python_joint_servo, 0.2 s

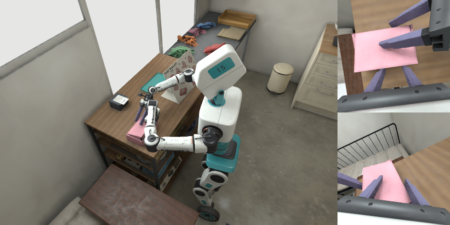R joints 80 26 -91 68 -59 43 -20, 612 19 943, 19 74 -65, 74 -54 -40, 80. L joints 86 19 -88 91 80 -87 62, 496 41 939, 13 -2 -99, -16 -99 0, 60. Torso joints 387. Base. Camera -28 985 2232, 26 -63 -73, -94 -33 -4
right.servo_j([1.388, 0.450, -1.590, 1.185, -1.034, 0.751, -0.355])
right.gripper.move(0.080)
left.servo_j([1.508, 0.335, -1.540, 1.582, 1.399, -1.521, 1.084])
left.gripper.move(0.060)
torso.move(0.387)
base.move(0.000, 0.000, 0.000)

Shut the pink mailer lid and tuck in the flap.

right.servo_j([1.387, 0.447, -1.593, 1.184, -1.035, 0.754, -0.354])
right.gripper.move(0.079)
left.servo_j([1.511, 0.335, -1.538, 1.582, 1.395, -1.520, 1.085])
